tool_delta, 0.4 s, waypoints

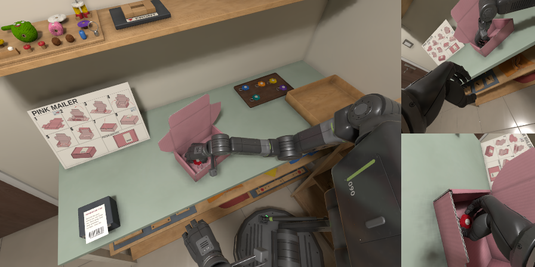R -51 800 434, 4 98 20, -99 1 14, 37, tips 15 19 124, 21 72 126, 4 72 125, -13 65 121, -28 67 109. L -16 657 93, -7 99 13, 47 14 -87, 40, tips 15 -20 124, 21 -74 125, 4 -75 126, -12 -75 121, -28 -76 110. Base. Camera 1640, -4 80 60, 100 4 0

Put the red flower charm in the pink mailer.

R500500500500500500504t500498500i500501500m500502500r500503500l500503500 L500500500500500500501t500500500i500500500m500501500r500500500l500500500 B500500500
